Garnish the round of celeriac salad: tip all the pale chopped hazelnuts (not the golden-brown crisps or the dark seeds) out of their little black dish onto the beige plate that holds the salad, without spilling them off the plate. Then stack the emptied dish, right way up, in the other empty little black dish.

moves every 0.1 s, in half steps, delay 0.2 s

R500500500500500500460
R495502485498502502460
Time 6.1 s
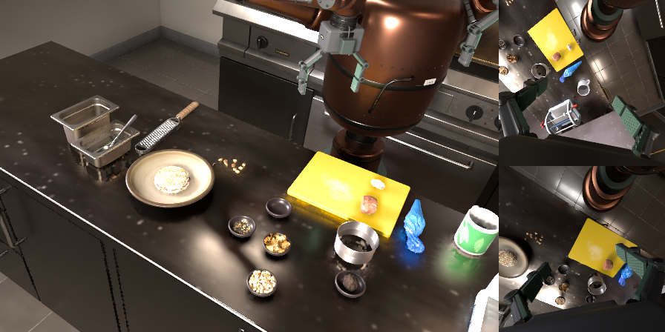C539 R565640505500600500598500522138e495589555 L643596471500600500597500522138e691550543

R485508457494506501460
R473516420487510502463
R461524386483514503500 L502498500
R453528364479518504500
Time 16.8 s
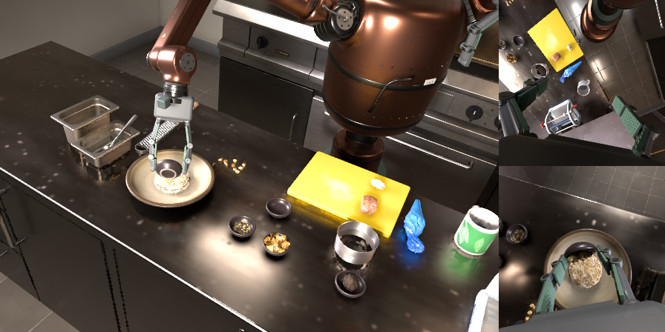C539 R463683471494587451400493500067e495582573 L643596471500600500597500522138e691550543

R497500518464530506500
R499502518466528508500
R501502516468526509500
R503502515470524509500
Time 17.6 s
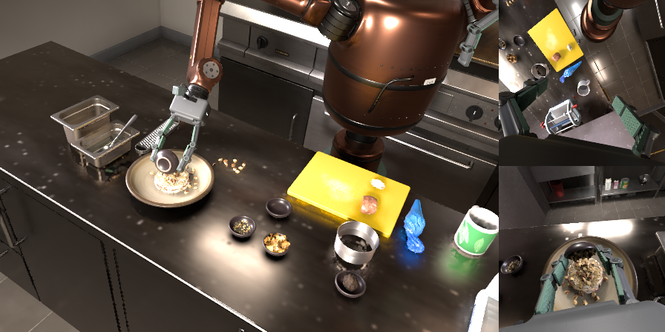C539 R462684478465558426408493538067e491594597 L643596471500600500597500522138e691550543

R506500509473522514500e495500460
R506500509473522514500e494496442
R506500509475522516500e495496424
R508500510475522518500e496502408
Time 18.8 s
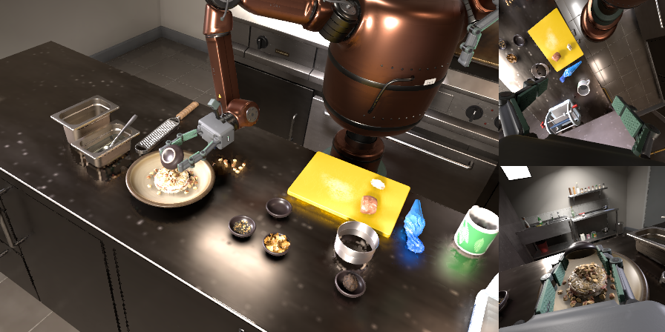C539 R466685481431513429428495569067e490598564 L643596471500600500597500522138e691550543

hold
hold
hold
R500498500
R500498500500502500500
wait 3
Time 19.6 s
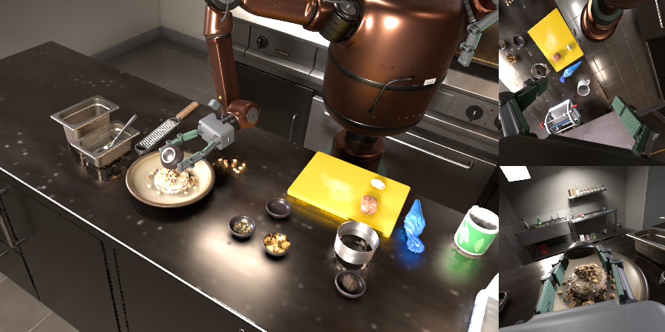C539 R465685481430513430429495570067e490599562 L643596471500600500597500522138e691550543

R504494499493504493500
R506488499485508483500
R515480497475516471500
R521474496466520462500
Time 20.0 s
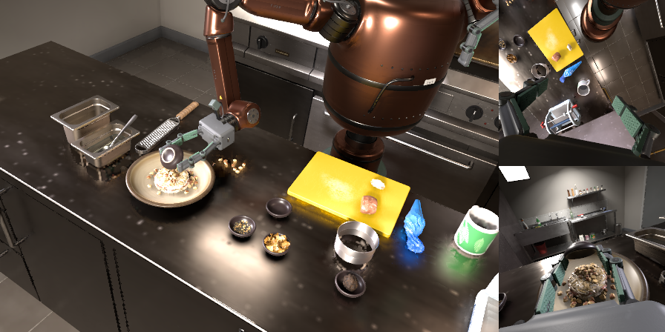C539 R466685481430513430429496571067e490599562 L643596471500600500597500522138e691550543

R530472493459526454500
R536470492454528449500
R542472491453530445500
R548472490453528445500
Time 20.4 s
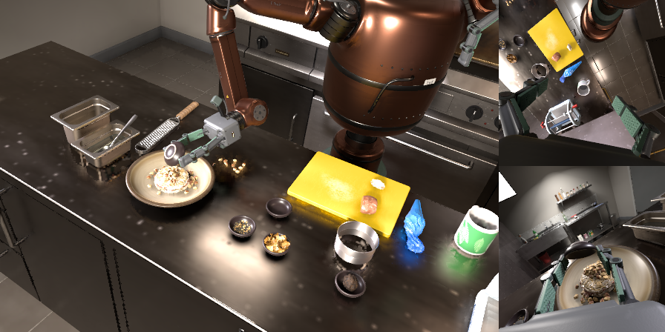C539 R469681480424517437442528577067e490598564 L643596471500600500597500522138e691550543

R553476489453528445500
R557478488452528447500
R562480484453530445500
R568482484453530445500
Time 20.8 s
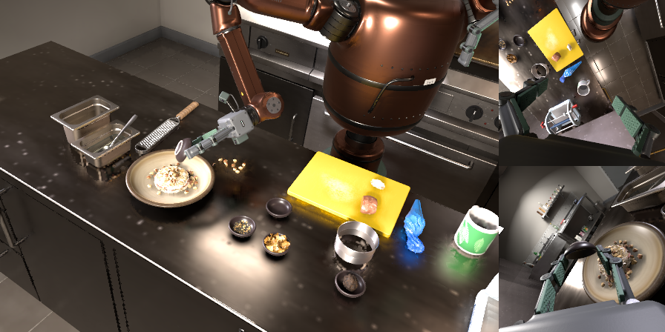C539 R476677479421525444467561572067e490597565 L643596471500600500597500522138e691550543

R572484482453530445500
R576488483453528445500
R578490481453528445500
R581492480455528445500
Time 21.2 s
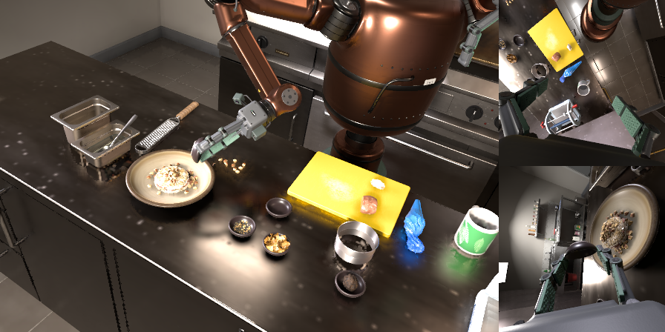C539 R489674476422538450509586551067e491596561 L643596471500600500597500522138e691550543

R583496478455530445500
R585498478454528447500e508506467
R581502480456528450500
R574504483459524454500
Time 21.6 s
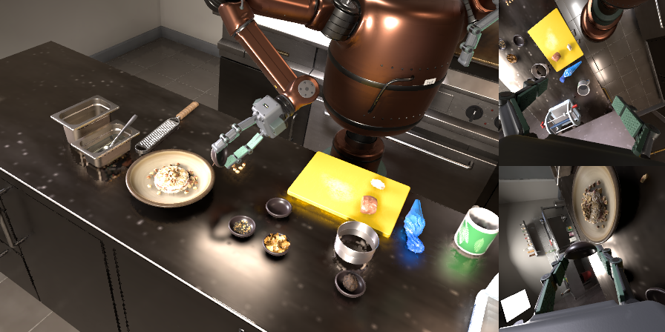C539 R503673472428549451545587522067e493596555 L643596471500600500597500522138e691550543

R566504483463522457500
R562506484467520460500
R564508485467520460500
R568510484463522455500
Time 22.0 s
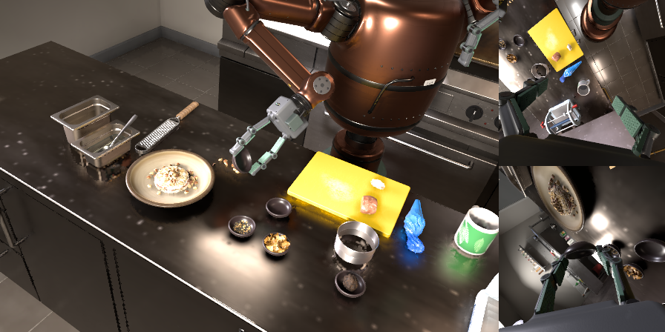C539 R516673469436556448569572493067e494597551 L643596471500600500597500522138e691550543

R572516482458526450500
R574522483454528447500
R572526482453528445500
R566528483455528445500
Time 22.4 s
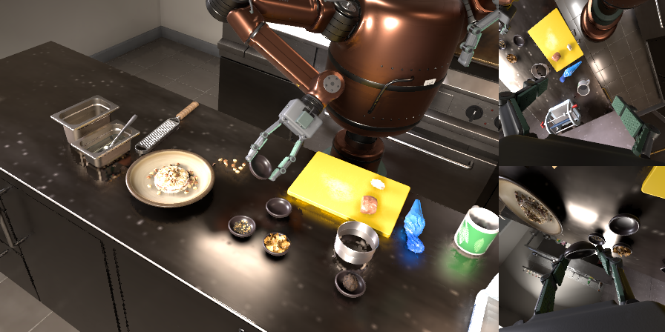C539 R527676466444560443583547469067e496599545 L643596471500600500597500522138e691550543

R551528487460524452500
R536524490468520462500
R519514495480512476500
hold
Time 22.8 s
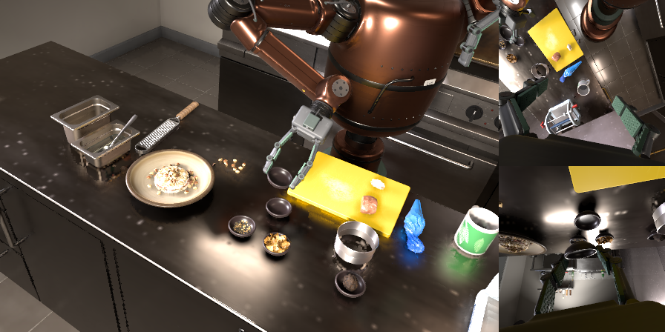C539 R537680464452561437585513449067e497602541 L643596471500600500597500522138e691550543

R502500500
hold
hold
hold
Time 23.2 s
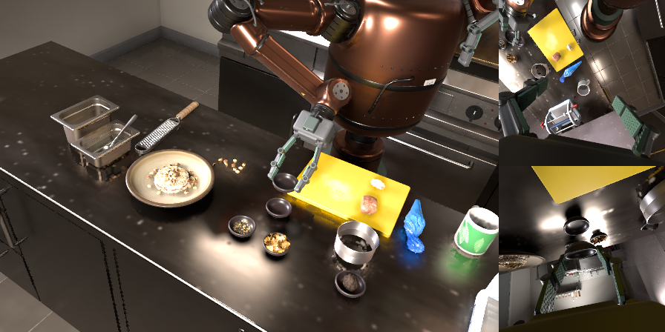C539 R540682463455560434583500444067e497603541 L643596471500600500597500522138e691550543

hold
R497514493
R492526486
R491534484
R492528486
R495522491
